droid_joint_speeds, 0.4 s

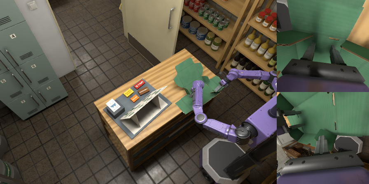R joints 59 48 112 106 66 74 31, 498 -76 932, 9 55 -83, -1 -83 -56, 0. L joints 70 24 102 72 44 101 105, 581 96 876, 0 -10 -99, 100 0 0, 50. Torso joints 779. Base. Camera 43 1091 2583, 44 -30 -85, -58 -81 -2

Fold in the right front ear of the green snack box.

[0.02, -0.01, -0.02, -0.01, 0.01, -0.01, 0.00, 0.99, 0.00, 0.00, 0.00, -0.01, 0.00, 0.00, 0.00, 0.46, 0.000, 0.000, 0.000, 0.000]
